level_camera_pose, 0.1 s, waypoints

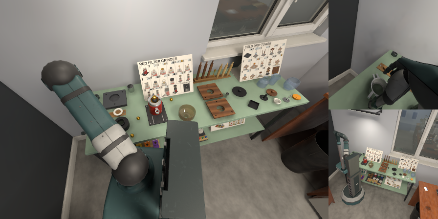R -456 815 435, -32 94 -6, -37 -7 93, 55, tips 15 -1 125, 15 95 125, 7 44 74. Base. Head -86 54. Camera 861, 0 81 58, 100 0 0
R386704359468594494463493593055t500500500i500500500m500500500 B500500500 E500500

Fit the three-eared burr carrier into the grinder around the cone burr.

R386704359476597496452491588056m500500499 E502500
